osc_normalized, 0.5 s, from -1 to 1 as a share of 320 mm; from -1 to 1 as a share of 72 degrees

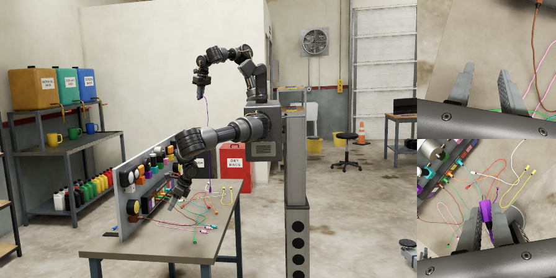R 416 -245 1460, 20 -15 -97, -59 -81 0, 15. L 478 319 984, 50 0 -87, 0 -100 0, 33. Base. Camera 23 1906 1584, 16 -97 -17, -99 -15 -5

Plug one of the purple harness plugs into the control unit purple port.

[0.000, 0.000, 0.000, 0.000, 0.000, 0.000, 0.85, 0.000, 0.000, 0.000, 0.000, 0.000, 0.000, 0.40, 0.000, 0.000, 0.000]
